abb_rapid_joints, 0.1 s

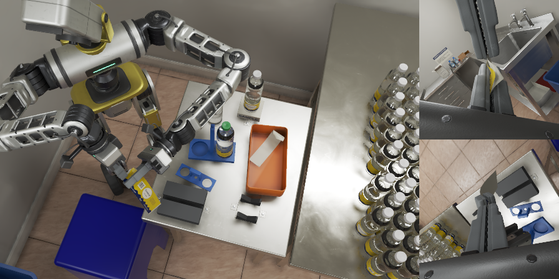R joints 122 30 -87 89 101 -90 -49, 493 -91 388, 40 14 -91, -85 -31 -42, 1. L joints 92 33 -88 100 -31 4 -107, 512 -83 355, 34 -94 0, -60 -22 -77, 2. Torso joints 481. Base. Camera 932 -62 1393, -38 20 -90, 47 88 0
T_ROB_R: MoveAbsJ [121.9,30.3,-87.1,89.0,101.1,-90.1,-48.9], vmax, fine, tool0;
T_ROB_R: g_MoveTo 1.0;
T_ROB_L: MoveAbsJ [91.8,33.3,-88.4,99.9,-30.8,4.3,-107.2], vmax, fine, tool0;
T_ROB_L: g_MoveTo 1.7;
Set_torso [480.6];
Set_base [0.0,0.0,0.0];

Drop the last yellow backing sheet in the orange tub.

T_ROB_R: g_MoveTo 0.0;
T_ROB_L: MoveAbsJ [91.7,33.3,-88.5,99.9,-30.0,4.2,-106.3], vmax, fine, tool0;
T_ROB_L: g_MoveTo 41.7;
